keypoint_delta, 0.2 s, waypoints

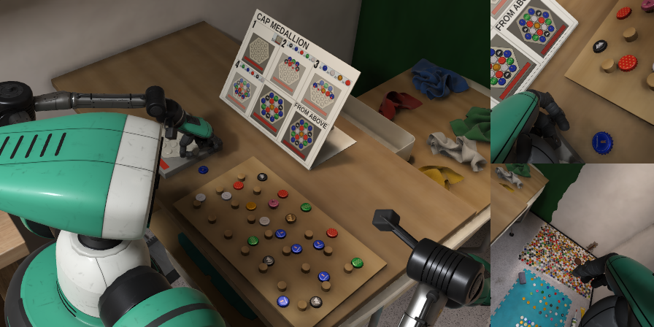R 297 688 410, 0 100 0, 82 0 57, 96, tips 15 -12 123, 21 106 124, 4 106 125, -13 107 122, -28 104 102. L -121 1018 1070, -2 100 -1, -96 -3 -28, 23, tips 16 -20 106, 17 -73 107, 6 -44 74, -10 -41 66, -22 -39 60. Base. Camera 1914, 0 70 71, 100 0 0

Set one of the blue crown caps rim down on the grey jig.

R500500500 L505500487503501494498501506t500500500i500500500m500500500r500500500l500500500 B500500500
